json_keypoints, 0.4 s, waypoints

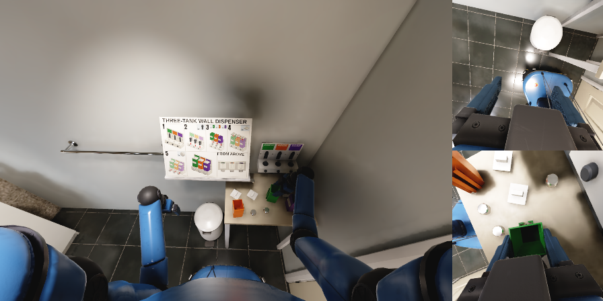R 549 -278 111, 9 40 -91, 97 -24 -1, 57. L 382 300 166, 10 0 -99, 0 -100 0, 94. Base. Camera 110 2 925, 68 2 -74, 3 -100 0
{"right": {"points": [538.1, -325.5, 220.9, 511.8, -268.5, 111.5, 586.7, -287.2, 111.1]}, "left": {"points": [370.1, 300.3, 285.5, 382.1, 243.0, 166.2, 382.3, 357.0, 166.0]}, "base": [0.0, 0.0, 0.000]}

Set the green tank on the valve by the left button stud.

{"right": {"points": [537.0, -324.6, 245.8, 515.8, -268.3, 136.1, 584.1, -286.2, 136.5]}, "left": {"points": [370.0, 300.4, 285.5, 382.1, 243.1, 166.3, 382.2, 357.1, 166.0]}, "base": [0.4, -0.2, 0.000]}
